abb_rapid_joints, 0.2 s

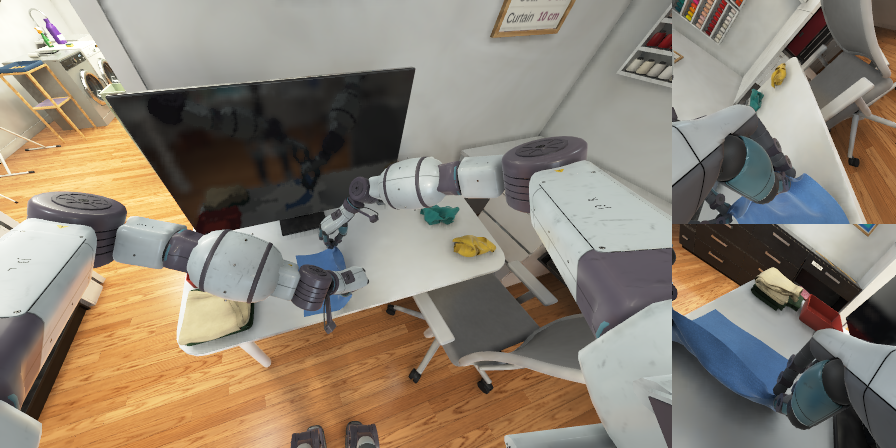R joints 87 30 -116 79 131 -41 -79, 643 -46 364, 0 0 -100, -19 98 0, 0, tips 24 54 151, 32 71 155, 5 65 152. L joints 80 31 -119 122 7 -49 57, 442 -81 378, 30 2 -95, -38 92 -10, 0, tips 17 -52 152, 30 -61 154, 6 -67 154. Torso joints 570. Base. Head -5 48. Camera 104 -8 1073, 67 -6 -74, -9 -100 0
T_ROB_R: MoveAbsJ [87.0,30.4,-116.0,79.1,130.9,-41.0,-78.9], vmax, fine, tool0;
T_ROB_R: g_MoveTo 0.0;
T_ROB_R: Set_thumb [24.5,54.1,150.8];
T_ROB_R: Set_index [31.9,71.1,154.7];
T_ROB_R: Set_middle [5.4,64.7,152.0];
T_ROB_L: MoveAbsJ [79.8,30.9,-119.0,122.3,6.6,-48.6,56.6], vmax, fine, tool0;
T_ROB_L: g_MoveTo 0.0;
T_ROB_L: Set_thumb [16.8,-52.1,152.1];
T_ROB_L: Set_index [29.9,-60.9,154.4];
T_ROB_L: Set_middle [5.9,-67.2,153.5];
Set_torso [569.7];
Set_base [0.0,0.0,0.0];
Set_head [-5.0,47.9];

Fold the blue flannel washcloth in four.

T_ROB_R: MoveAbsJ [87.6,29.0,-116.4,79.6,130.5,-40.0,-77.1], vmax, fine, tool0;
T_ROB_R: Set_thumb [25.5,80.1,137.8];
T_ROB_R: Set_index [29.1,48.0,144.6];
T_ROB_R: Set_middle [6.1,58.6,149.0];
T_ROB_L: MoveAbsJ [78.9,35.0,-118.9,123.8,2.7,-45.7,57.7], vmax, fine, tool0;
T_ROB_L: Set_thumb [25.2,-84.4,137.3];
T_ROB_L: Set_index [28.2,-37.1,143.4];
T_ROB_L: Set_middle [6.5,-58.0,148.6];
Set_base [-0.1,0.1,0.0];
